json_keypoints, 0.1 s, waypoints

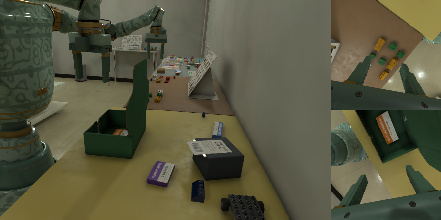R 440 -179 1036, -1 3 -100, 97 -22 -1, 80. L 544 404 1038, 0 0 -100, -94 -33 0, 60. Base. Camera 717 -823 1176, -8 94 -33, 99 10 5
{"right": {"points": [440.8, -182.9, 1155.9, 391.1, -168.2, 1036.7, 488.7, -190.4, 1035.3]}, "left": {"points": [544.0, 403.7, 1157.7, 506.6, 390.7, 1037.5, 582.1, 417.3, 1037.8]}, "base": [0.0, 0.0, 0.000]}

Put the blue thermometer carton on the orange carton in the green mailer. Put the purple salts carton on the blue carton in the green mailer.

{"right": {"points": [440.7, -183.0, 1155.8, 391.3, -168.5, 1036.4, 489.1, -190.2, 1035.3]}, "left": {"points": [543.8, 403.1, 1157.7, 506.4, 390.1, 1037.6, 582.0, 416.8, 1037.8]}, "base": [5.2, -2.1, -0.019]}
